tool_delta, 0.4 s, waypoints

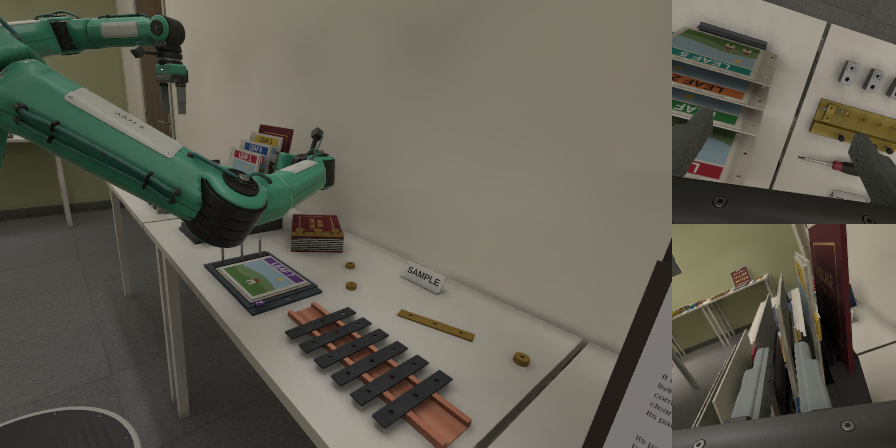R -160 150 1027, -63 0 78, 76 21 61, 18. L -483 32 1113, 0 100 0, -71 0 71, 110. Base. Camera 395, 2 31 95, 100 -6 0

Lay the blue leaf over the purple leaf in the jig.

R500500592500500499500 L500500500500500500500 B500500500
